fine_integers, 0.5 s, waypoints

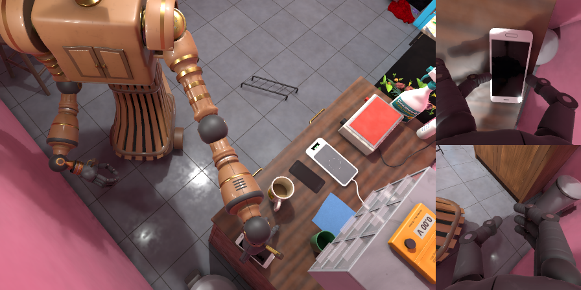R 415 -30 548, 5 84 -55, 95 12 28, 21, tips 0 -20 145, 23 18 147, 0 18 147, -23 18 147. L 717 554 790, 11 14 -98, 78 -62 0, 57, tips 0 39 136, 23 -103 129, 0 -36 136, -23 -103 129. Camera 801 362 1873, -39 5 -92, -2 100 6
41477,-3000,54807,-14344,-18982,-10724,2055,0,-2022,14505,2303,1804,14662,0,1803,14662,-2303,1803,14662,71722,55383,78965,-27533,-13252,-2509,5694,0,3894,13579,2303,-10259,12922,0,-3570,13639,-2303,-10260,12921

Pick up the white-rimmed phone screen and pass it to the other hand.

41512,-2972,54794,-14349,-18982,-10713,2062,0,-2087,14502,2303,1770,14675,0,1770,14675,-2303,1770,14675,71576,55419,78463,-27475,-13199,-2374,3825,0,3463,13451,2303,-9230,13685,0,-3237,13699,-2303,-9230,13685
